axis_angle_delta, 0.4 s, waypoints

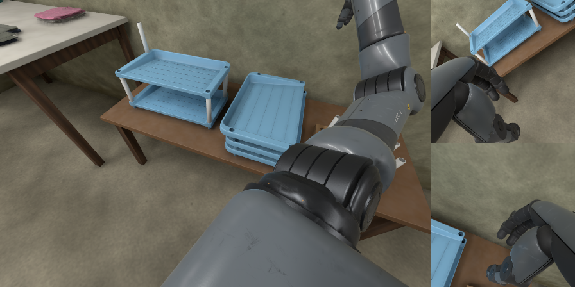R 208 -828 958, 0 0 -100, 9 -100 0, 42, tips 17 17 124, 26 76 125, 6 76 124, -13 41 66. L 562 178 934, 0 0 -100, -36 93 0, 47, tips 17 -15 123, 26 -78 124, 6 -79 124, -15 -78 121. Base. Head -50 50. Camera 99 -60 1129, 41 -49 -77, -77 -64 0

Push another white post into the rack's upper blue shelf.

right position: 0.0 0.0 0.0; rotation: -0.63 0.77 -0.09 0.1; gripper: 4.3; thumb: 0.0 0.0 0.0; index: 0.0 0.0 0.0; middle: 0.0 0.1 0.0; ring: 0.0 0.0 -0.1
left position: 0.0 0.0 0.0; rotation: -0.87 0.48 0.07 0.1; gripper: 4.7; thumb: 0.0 0.0 0.0; index: 0.0 0.0 0.0; middle: 0.0 -0.1 0.0; ring: 0.0 -0.1 0.0
base: -9.2 0.3 -3.8
